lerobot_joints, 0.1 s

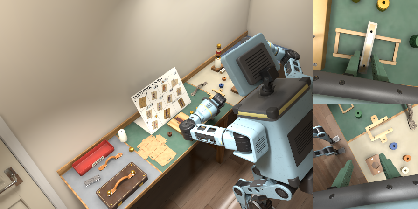R joints 110 60 -63 102 -78 96 -35, 505 -298 1023, 6 32 -95, 98 -21 -1, 60. L joints 98 18 -87 109 -128 93 89, 473 16 827, 34 0 -94, -1 -100 0, 27. Torso joints 392. Base. Camera -365 1059 2213, 59 -43 -68, -66 -74 -11
{"right_j1.pos": 110.1, "right_j2.pos": 60.2, "right_j3.pos": -62.6, "right_j4.pos": 101.5, "right_j5.pos": -78.0, "right_j6.pos": 96.0, "right_j7.pos": -34.8, "right_grip.pos": 55, "left_j1.pos": 98.3, "left_j2.pos": 17.6, "left_j3.pos": -86.7, "left_j4.pos": 108.7, "left_j5.pos": -128.4, "left_j6.pos": 93.0, "left_j7.pos": 88.6, "left_grip.pos": 25, "t1.pos": 391.8, "forward.pos": 0.0, "left.pos": 0.0, "turn_left.pos": 0.0}

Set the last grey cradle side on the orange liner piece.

{"right_j1.pos": 110.1, "right_j2.pos": 60.2, "right_j3.pos": -62.6, "right_j4.pos": 101.5, "right_j5.pos": -78.0, "right_j6.pos": 96.0, "right_j7.pos": -34.8, "right_grip.pos": 55, "left_j1.pos": 98.3, "left_j2.pos": 17.6, "left_j3.pos": -86.7, "left_j4.pos": 108.7, "left_j5.pos": -128.4, "left_j6.pos": 93.0, "left_j7.pos": 88.6, "left_grip.pos": 13, "t1.pos": 391.8, "forward.pos": 0.1, "left.pos": -0.1, "turn_left.pos": 0.0}
